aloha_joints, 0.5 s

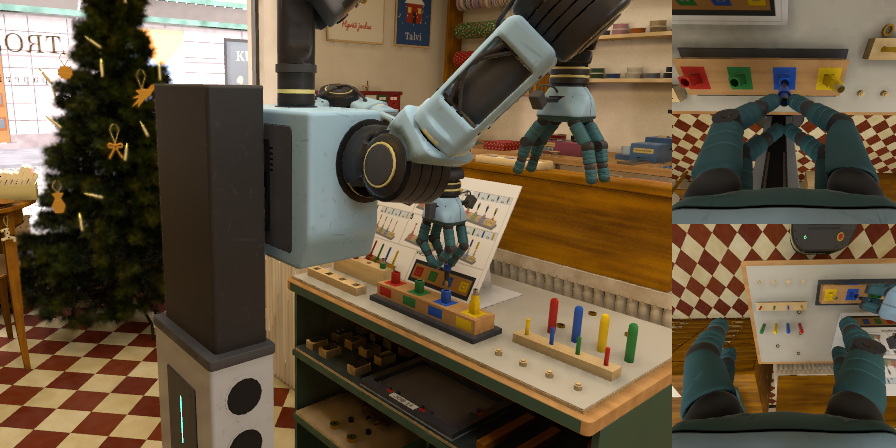R joints -8 134 27 111 -44 87 124, 390 -272 356, 0 0 -100, 0 100 0, 112, tips 19 -66 131, 19 66 131, -19 66 131, -19 -66 131. L joints 104 11 -105 101 -79 75 -2, 382 -36 145, 0 0 -100, 0 -100 0, 6, tips 18 11 131, 19 -11 131, -19 -7 129, -19 7 129. Torso joints 690. Base. Camera -483 -801 481, 60 77 -23, 79 -61 1
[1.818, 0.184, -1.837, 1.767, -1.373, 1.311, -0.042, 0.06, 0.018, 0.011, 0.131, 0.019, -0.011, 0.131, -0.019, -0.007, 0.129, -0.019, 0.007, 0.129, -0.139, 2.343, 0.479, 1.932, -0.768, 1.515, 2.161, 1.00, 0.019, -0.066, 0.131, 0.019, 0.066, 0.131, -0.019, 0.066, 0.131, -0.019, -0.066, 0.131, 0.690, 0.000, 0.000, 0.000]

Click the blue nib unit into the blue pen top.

[1.753, 0.153, -1.917, 1.745, -1.442, 1.231, -0.029, 0.00, 0.018, 0.007, 0.129, 0.019, -0.004, 0.128, -0.019, -0.005, 0.128, -0.019, 0.005, 0.128, -0.139, 2.343, 0.479, 1.931, -0.767, 1.517, 2.160, 1.00, 0.019, -0.066, 0.131, 0.019, 0.066, 0.131, -0.019, 0.066, 0.131, -0.019, -0.066, 0.131, 0.689, 0.000, 0.000, 0.000]
